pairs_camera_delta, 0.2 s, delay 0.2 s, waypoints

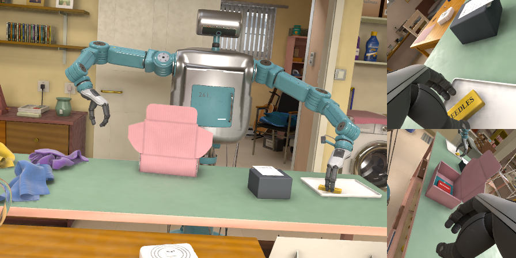R -387 -26 1651, -8 98 18, 91 14 -39, 29, tips 15 25 124, 22 69 125, 4 70 125. L 505 207 1489, -8 98 18, 48 -12 87, 51, tips 15 -14 124, 21 -79 125, 4 -80 126. Base. Camera 460, 8 -98 -18

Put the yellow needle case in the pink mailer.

R: position x=+1 y=+0 z=+0 grip=+1 thumb thumb_x=+0 thumb_y=+0 thumb_z=+0 index index_x=+0 index_y=+0 index_z=+0 middle middle_x=+0 middle_y=+0 middle_z=+0 | L: position x=+0 y=+8 z=+2 rotation rx=+0.0 ry=+0.0 rz=-0.1 grip=-1 thumb thumb_x=+0 thumb_y=-2 thumb_z=+0 index index_x=+0 index_y=+0 index_z=+0 middle middle_x=+0 middle_y=+2 middle_z=+0 | base forward=+0 left=+1 turn_left=+0.0
